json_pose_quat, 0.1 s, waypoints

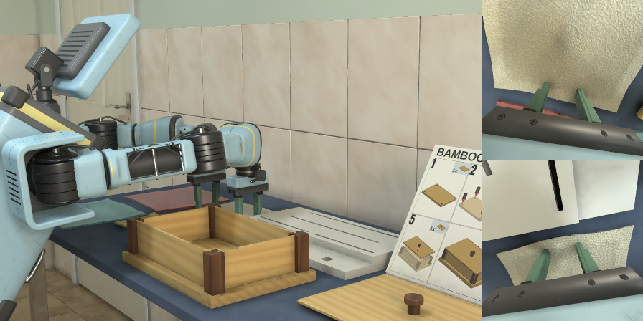R 662 -100 17, 0 0 -100, -100 -5 0, 50. L 653 101 18, 0 -1 -100, -100 -5 0, 49. Base. Camera -416 -1653 503, 55 81 -17, 82 -57 -2
{"right": {"position": [0.662, -0.100, 0.017], "rotation": [0.001, 0.723, -0.691, 0.001], "gripper": 0.050}, "left": {"position": [0.653, 0.101, 0.018], "rotation": [0.002, 0.724, -0.690, 0.003], "gripper": 0.049}, "base": [0.000, 0.000, 0.000]}

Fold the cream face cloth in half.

{"right": {"position": [0.662, -0.100, 0.016]}, "left": {"position": [0.653, 0.101, 0.015]}, "base": [0.001, 0.000, 0.000]}
